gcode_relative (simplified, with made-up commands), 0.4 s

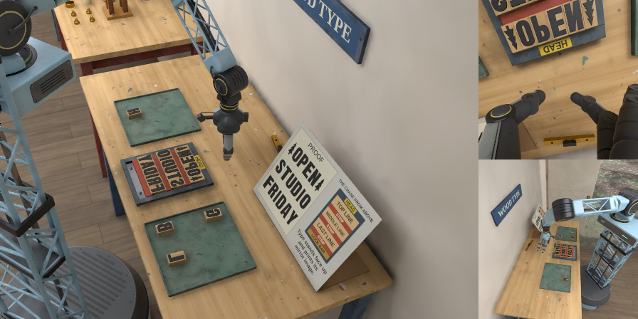R 505 -404 940, 0 1 -100, 83 55 0, 47, tips 0 -36 176, 30 123 159, 0 34 178, -30 125 157. Base. Camera -603 -1003 2139, 64 31 -71, 49 -87 5

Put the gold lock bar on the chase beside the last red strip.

G91 G1 X47.9 Y-41.1 Z-0.3 A0.0 B-0.2 C32.0 S47.7
